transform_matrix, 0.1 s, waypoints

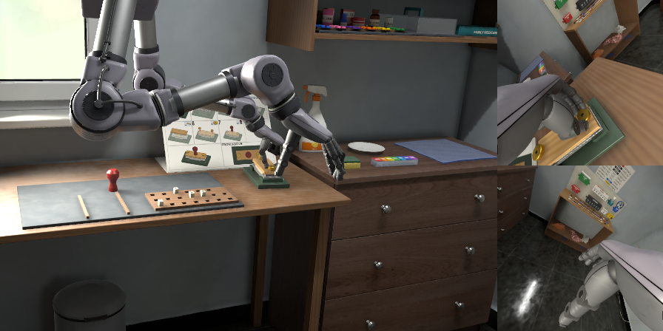R 385 -347 1072, 0 0 -100, 100 0 0, 96, tips 15 -12 123, 26 105 124, 5 106 125, -16 106 122, -40 102 103. L 456 344 873, 0 0 -100, -100 -1 0, 16, tips 13 -31 124, 22 -64 126, 5 -61 125, -12 -43 55, -28 -40 51. Base. Camera 81 -1423 1413, 16 94 -29, 99 -15 6
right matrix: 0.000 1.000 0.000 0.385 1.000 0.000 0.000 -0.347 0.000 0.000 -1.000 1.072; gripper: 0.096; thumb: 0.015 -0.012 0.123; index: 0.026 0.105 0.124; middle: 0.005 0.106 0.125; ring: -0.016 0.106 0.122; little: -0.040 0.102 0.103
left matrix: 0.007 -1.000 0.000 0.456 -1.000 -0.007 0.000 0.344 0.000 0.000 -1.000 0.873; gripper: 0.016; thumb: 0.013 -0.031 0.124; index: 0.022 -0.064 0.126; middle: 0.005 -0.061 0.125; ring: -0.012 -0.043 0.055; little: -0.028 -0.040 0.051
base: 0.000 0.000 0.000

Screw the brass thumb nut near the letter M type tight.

right matrix: 0.000 1.000 0.000 0.385 1.000 0.000 0.000 -0.348 0.000 0.000 -1.000 1.072
left matrix: -0.159 -0.987 -0.004 0.456 -0.987 0.159 -0.003 0.342 0.004 0.004 -1.000 0.873; gripper: 0.001; thumb: 0.015 -0.058 0.113; index: 0.021 -0.046 0.119; middle: 0.005 -0.048 0.119; little: -0.027 -0.039 0.051
